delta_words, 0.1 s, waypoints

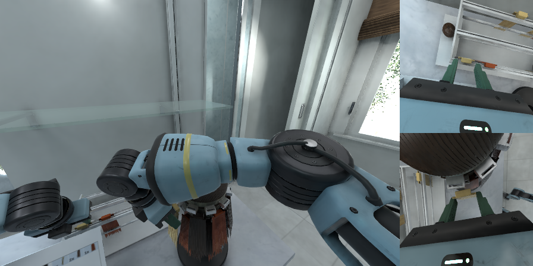R -82 353 275, 32 91 26, 64 0 -77, 45. L -385 411 297, -24 87 44, 88 1 47, 39. Base. Camera 597, 0 34 94, 100 0 0

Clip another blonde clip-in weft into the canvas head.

R right 4 away 3 ccw 1 close 12 L left 1 down 4 away 2 tipaway 0 B500500500
